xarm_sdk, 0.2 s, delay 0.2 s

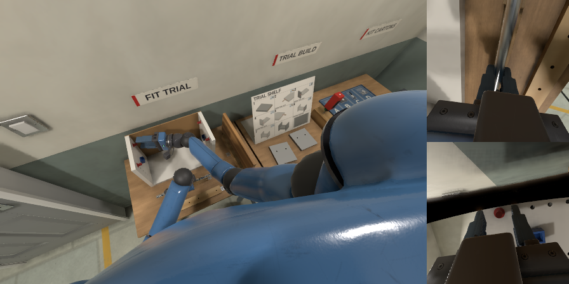R 583 133 215, 34 94 0, 0 0 -100, 45. L 363 1 46, 18 0 -98, -98 -1 -18, 15. Base. Camera 92 -26 891, 46 -20 -87, -40 -92 0
right.set_servo_cartesian([583.3, 133.4, 214.5, -90.1, 0.2, -19.7])
right.set_gripper_position(403)
left.set_servo_cartesian([362.8, 1.1, 46.3, -169.9, 0.0, -89.6])
left.set_gripper_position(134)
base.move(0.0, 0.0, 0.0)

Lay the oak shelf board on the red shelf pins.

right.set_servo_cartesian([567.2, 91.4, 241.0, -101.5, -4.3, -21.1])
left.set_servo_cartesian([377.2, 1.2, 84.4, -167.5, -0.1, -89.7])
left.set_gripper_position(3)
base.move(0.0, -0.1, 0.0)
